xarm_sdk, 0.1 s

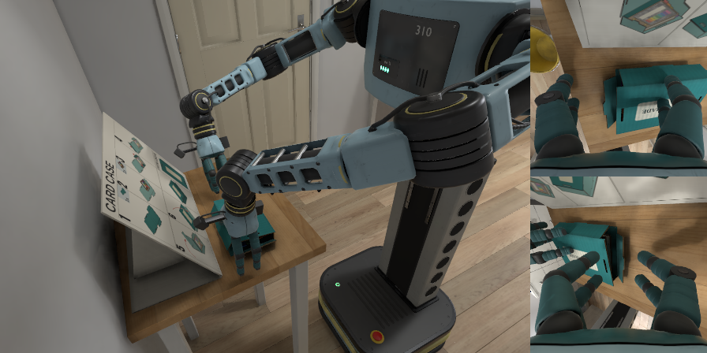R 524 -173 66, 1 51 -86, -2 -86 -51, 47, tips 19 -32 131, 19 32 131, -19 31 131, -19 -32 131. L 548 18 45, 8 -22 -97, -3 -98 22, 112, tips 18 66 131, 19 -66 131, -19 -66 131, -19 65 131. Base. Camera 647 483 572, -29 -75 -60, -91 41 -8
right.set_servo_cartesian([523.9, -173.1, 66.2, -149.1, 0.1, -1.3])
right.set_gripper_position(360)
right.move_thumb(18.6, -31.7, 130.7)
right.move_index(18.6, 31.8, 130.9)
right.move_middle(-18.6, 31.4, 130.8)
right.move_ring(-18.6, -31.6, 130.8)
left.set_servo_cartesian([547.8, 17.6, 45.3, 167.3, -4.8, -0.8])
left.set_gripper_position(850)
left.move_thumb(18.2, 66.5, 130.6)
left.move_index(18.6, -66.1, 131.0)
left.move_middle(-18.6, -65.9, 131.0)
left.move_ring(-18.6, 65.5, 131.4)
base.move(0.0, 0.0, 0.0)

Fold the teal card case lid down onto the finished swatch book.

right.set_servo_cartesian([525.2, -148.4, 45.7, -145.3, 0.0, -0.8])
right.set_gripper_position(365)
right.move_thumb(18.7, -31.9, 130.7)
right.move_index(18.6, 32.4, 130.4)
right.move_middle(-18.6, 31.8, 130.6)
right.move_ring(-18.6, -32.0, 130.8)
left.set_servo_cartesian([547.8, 20.8, 53.5, 165.8, -4.5, -0.7])
left.move_thumb(18.2, 63.5, 130.5)
left.move_index(18.6, -64.1, 131.0)
left.move_middle(-18.6, -63.9, 131.0)
left.move_ring(-18.6, 61.5, 131.4)
base.move(0.2, 0.0, 0.0)
